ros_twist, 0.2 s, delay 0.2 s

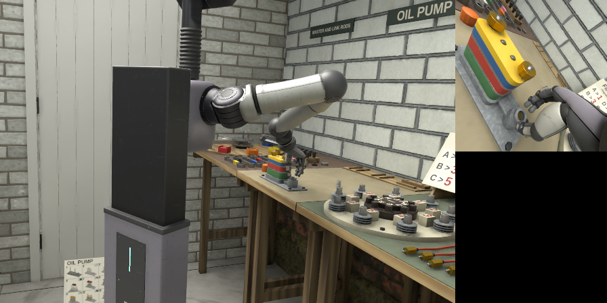R 430 -188 906, 2 -2 -100, 95 -32 3, 27, tips 13 19 104, 20 59 106, 5 59 105, -8 34 54. Base. Camera -843 -846 1203, 79 60 -16, 61 -79 6

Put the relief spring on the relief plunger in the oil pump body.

twist: {linear: {x: 0.156, y: -0.109, z: 0.027}, angular: {x: 0.04, y: 0.02, z: 0.00}}
gripper: {position: 0.027}
thumb: {thumb_x: 0.000, thumb_y: 0.000, thumb_z: 0.000}
index: {index_x: 0.000, index_y: 0.000, index_z: 0.000}
middle: {middle_x: 0.000, middle_y: 0.000, middle_z: 0.000}
ring: {ring_x: 0.000, ring_y: 0.000, ring_z: 0.000}
cmd_vel: {linear: {x: 0.000, y: 0.000}, angular: {z: 0.00}}
